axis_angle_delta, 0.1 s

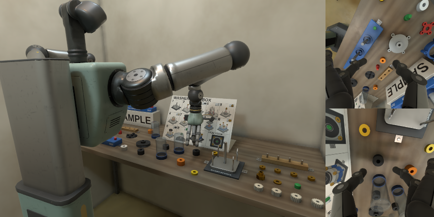R 442 -335 905, -5 -2 -100, -100 -5 5, 62, tips 0 -41 145, 23 103 129, 0 38 147, -23 102 129. L 523 399 1039, 0 0 -100, 92 39 0, 61, tips 0 41 145, 23 -102 129, 0 -39 146, -23 -99 133. Base. Camera -473 -539 1291, 90 38 -22, 38 -92 -3

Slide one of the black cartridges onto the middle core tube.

right position: -0.1 -0.5 -1.8; rotation: 0.08 0.01 1.00 6.0; gripper: 6.2; thumb: 0.0 0.0 0.0; index: 0.0 0.0 0.0; middle: 0.0 0.0 0.0; ring: 0.0 0.0 0.0
left position: 0.0 0.0 0.0; gripper: 6.2; thumb: 0.0 0.0 0.0; index: 0.0 0.0 0.0; middle: 0.0 0.0 0.0; ring: 0.0 -0.4 -0.4
base: 0.0 0.0 0.0
